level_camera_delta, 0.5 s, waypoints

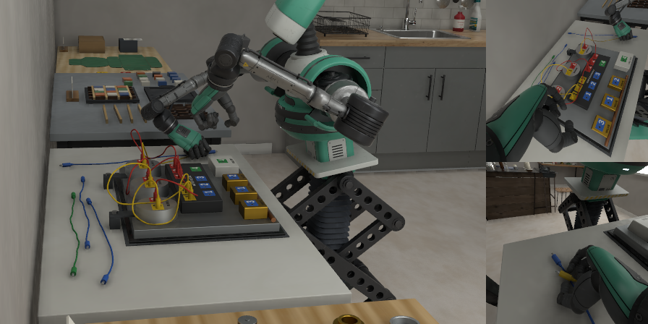R -122 683 2326, 24 85 46, 88 1 -47, 10, tips 17 29 107, 18 65 108, 7 44 74, -10 40 66, -21 39 60. L -32 418 1644, 38 90 23, 86 -25 -44, 12, tips 18 -28 106, 17 -66 108, 7 -43 74, -10 -41 66, -22 -39 60. Base. Camera 680, 1 29 96, 100 -4 0

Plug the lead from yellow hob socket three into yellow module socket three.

R500501500500500500491t500505500i501491500m500500500r500500500l500500500 L500500500500500500501t500500500i500500500m500500500r500500499l500500500 B500500500
